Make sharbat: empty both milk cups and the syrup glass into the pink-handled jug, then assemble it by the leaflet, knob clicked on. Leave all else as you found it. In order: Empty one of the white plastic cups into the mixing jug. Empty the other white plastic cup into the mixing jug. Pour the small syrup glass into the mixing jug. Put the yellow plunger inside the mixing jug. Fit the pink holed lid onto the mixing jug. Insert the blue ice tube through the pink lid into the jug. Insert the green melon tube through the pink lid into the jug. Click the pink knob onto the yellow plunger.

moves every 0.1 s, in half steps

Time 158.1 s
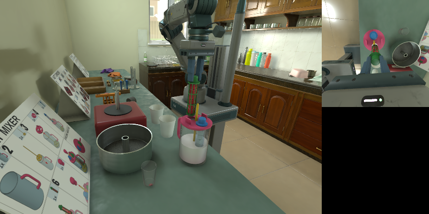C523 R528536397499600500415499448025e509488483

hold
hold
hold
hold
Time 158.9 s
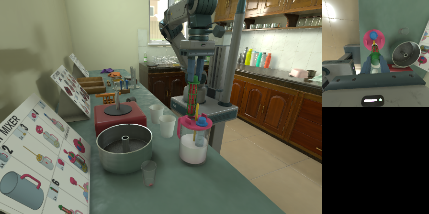C523 R528536397499600500415499448025e509488483

hold
hold
hold
hold
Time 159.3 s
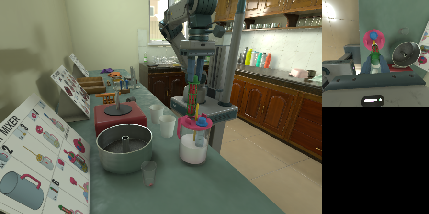C523 R528536397499600500415499448025e509488483

hold
hold
hold
hold
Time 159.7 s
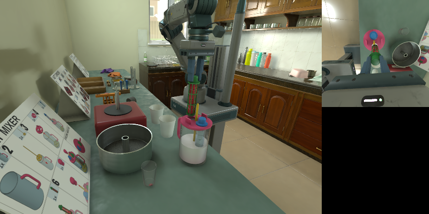C523 R528536397499600500415499448025e509488483

R500502500
R502506499499500498500
R503512501
R503518501497500499500
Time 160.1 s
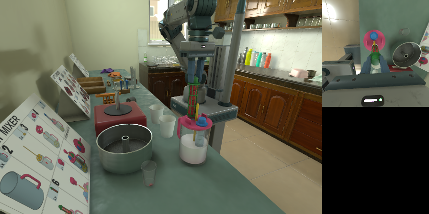C523 R529537397500600500415500448025e509488483

R501524502e486506503
R500532500
R500550500
R500564500
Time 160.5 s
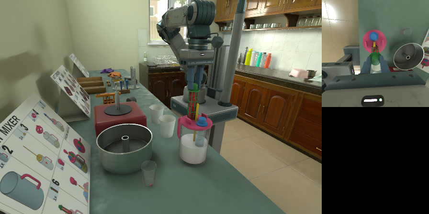C523 R529545397500600499415500448025e506489483

R500572500
R500574500
R500574500e480522490
R501568502
